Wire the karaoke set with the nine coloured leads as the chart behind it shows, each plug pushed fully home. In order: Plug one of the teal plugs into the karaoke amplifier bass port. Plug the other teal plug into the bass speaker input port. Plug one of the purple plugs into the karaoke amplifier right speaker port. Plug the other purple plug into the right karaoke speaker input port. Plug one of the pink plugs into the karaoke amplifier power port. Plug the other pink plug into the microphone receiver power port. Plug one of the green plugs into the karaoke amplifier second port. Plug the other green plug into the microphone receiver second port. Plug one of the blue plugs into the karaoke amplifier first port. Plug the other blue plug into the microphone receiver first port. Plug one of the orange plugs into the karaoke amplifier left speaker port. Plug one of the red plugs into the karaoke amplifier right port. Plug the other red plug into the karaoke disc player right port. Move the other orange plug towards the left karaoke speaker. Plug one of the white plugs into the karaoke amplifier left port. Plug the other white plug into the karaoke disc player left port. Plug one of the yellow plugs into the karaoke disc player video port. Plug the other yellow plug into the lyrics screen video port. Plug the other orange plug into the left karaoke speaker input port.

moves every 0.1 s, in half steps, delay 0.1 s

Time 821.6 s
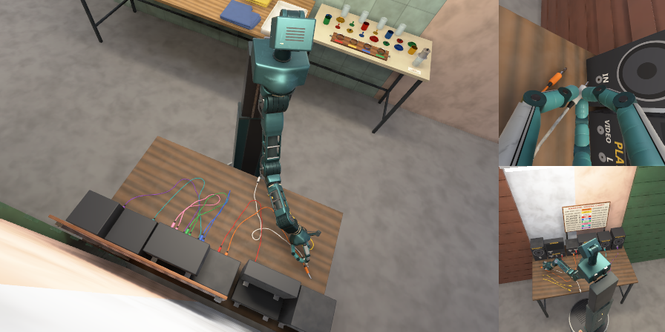C562 R604819297532553421430457443008t500486652i508504650m488507652e558777397

Rm503496498e500540498
R500500500m503496498e500538498
Rm503496498e500534496
Rm503496498e500528496
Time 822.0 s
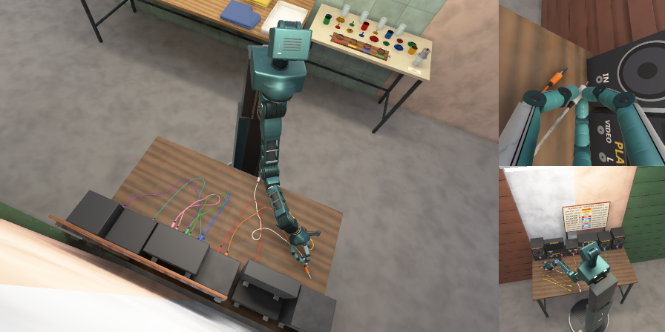C562 R604820297532553421430457443008t500486652i508504650m488507652e558786397

Rt500504498m503496498e500520496
R500502500m503496498e500514496
Rm503496498e500510498
Rm503496499
